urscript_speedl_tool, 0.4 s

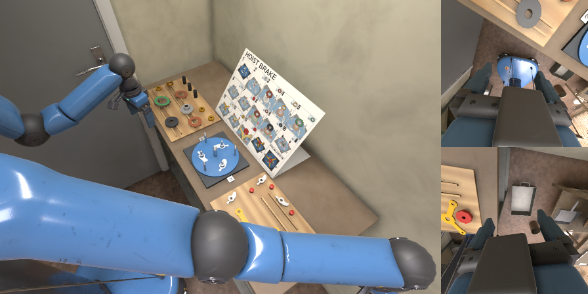R 300 659 82, 0 100 0, 76 0 -65, 94. L -304 658 632, 0 100 0, 76 0 -65, 94. Base. Camera 790, -1 80 60, 100 1 0

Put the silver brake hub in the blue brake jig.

speedl(in_tool([0.000, 0.000, 0.000, 0.00, 0.00, 0.00]), a=5) # right
rq_move(0) # right
speedl(in_tool([0.000, 0.000, 0.000, 0.00, 0.00, 0.00]), a=5) # left
rq_move(0) # left
set_base([0.140, 0.046, -0.267])
